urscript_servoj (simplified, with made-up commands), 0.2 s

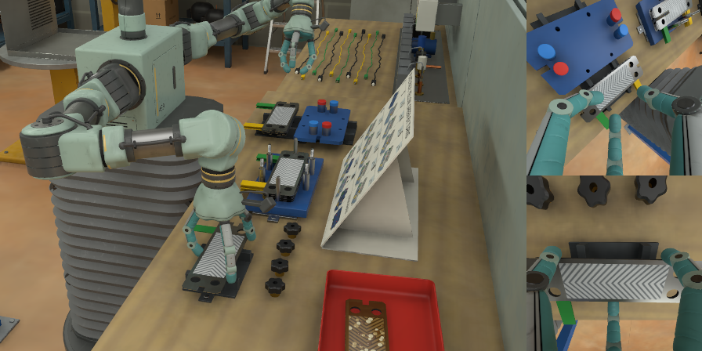R joints 123 79 -117 102 -122 115 -78, 398 -498 47, 0 0 -100, -49 -87 0, 117, tips 0 -83 146, 66 37 146, -36 19 147. L joints 92 71 -62 111 -93 114 -78, 386 282 169, 0 -53 -85, 0 -85 53, 45, tips 0 43 146, 22 -12 147, -21 -10 146. Torso joints 247. Base. Camera 687 -1395 692, -20 87 -46, 97 23 1
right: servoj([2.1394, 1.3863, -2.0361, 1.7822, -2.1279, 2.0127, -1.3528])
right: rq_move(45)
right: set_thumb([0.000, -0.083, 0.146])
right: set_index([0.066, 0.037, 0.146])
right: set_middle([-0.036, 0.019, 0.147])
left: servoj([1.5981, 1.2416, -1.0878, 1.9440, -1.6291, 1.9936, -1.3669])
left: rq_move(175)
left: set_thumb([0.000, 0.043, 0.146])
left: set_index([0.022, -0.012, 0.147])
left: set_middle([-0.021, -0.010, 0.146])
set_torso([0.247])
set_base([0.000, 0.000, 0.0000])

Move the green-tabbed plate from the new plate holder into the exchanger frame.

right: servoj([2.1962, 1.3651, -2.0240, 1.7695, -2.1462, 2.1063, -1.3954])
right: rq_move(72)
right: set_thumb([0.000, -0.082, 0.146])
right: set_index([0.057, 0.043, 0.147])
right: set_middle([-0.014, 0.008, 0.140])
left: set_index([0.021, -0.012, 0.147])
left: set_middle([-0.020, -0.010, 0.146])
set_base([0.000, 0.000, -0.0004])
